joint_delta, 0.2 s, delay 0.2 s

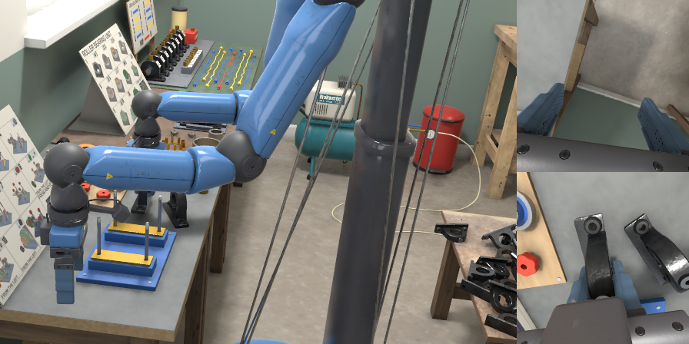R joints -13 1 93 0 -94 112, 431 -133 56, 0 0 -100, -99 14 0, 27. L joints 22 22 79 0 -100 -22, 532 397 130, 0 0 -100, 0 100 0, 94. Torso joints 781. Base. Camera 354 1441 832, -12 -90 -41, -99 9 9

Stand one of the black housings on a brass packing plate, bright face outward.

R414540585499375257473 L500500500500501500500 B500500500
